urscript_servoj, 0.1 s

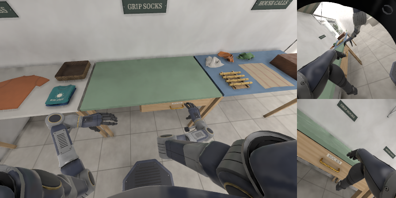R joints -33 30 119 76 53 -71 -113, 483 -364 796, 62 0 -78, 78 0 62, 96, tips 15 -12 123, 21 105 124, 4 106 126, -13 106 121, -28 104 103. L joints 57 15 -28 91 73 -115 -86, 370 210 918, 6 -42 -91, -11 90 -42, 96, tips 15 18 120, 21 -108 123, 4 -112 122, -12 -113 118, -28 -110 98. Torso joints 637. Base. Camera 107 -8 1492, 61 -7 -79, -12 -99 0
servoj([-0.5742, 0.5262, 2.0683, 1.3338, 0.9337, -1.2385, -1.9661]) # right
rq_move(0) # right
set_thumb([0.015, -0.012, 0.123]) # right
set_index([0.021, 0.105, 0.124]) # right
set_middle([0.004, 0.106, 0.126]) # right
set_ring([-0.013, 0.106, 0.121]) # right
set_little([-0.028, 0.104, 0.103]) # right
servoj([1.0031, 0.2663, -0.4942, 1.5921, 1.2709, -2.0047, -1.5091]) # left
rq_move(0) # left
set_thumb([0.015, 0.018, 0.120]) # left
set_index([0.021, -0.108, 0.123]) # left
set_middle([0.004, -0.112, 0.122]) # left
set_ring([-0.012, -0.113, 0.118]) # left
set_little([-0.028, -0.110, 0.098]) # left
set_torso([0.637])
set_base([0.000, 0.000, 0.0000])

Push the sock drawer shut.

servoj([-0.6030, 0.5242, 2.0825, 1.4062, 0.8907, -1.2545, -1.9030]) # right
set_thumb([0.015, -0.013, 0.123]) # right
set_index([0.021, 0.106, 0.124]) # right
set_ring([-0.013, 0.107, 0.121]) # right
set_little([-0.028, 0.104, 0.102]) # right
set_thumb([0.015, 0.019, 0.119]) # left
set_index([0.021, -0.112, 0.120]) # left
set_ring([-0.012, -0.113, 0.119]) # left
set_base([0.000, 0.000, -0.0001])
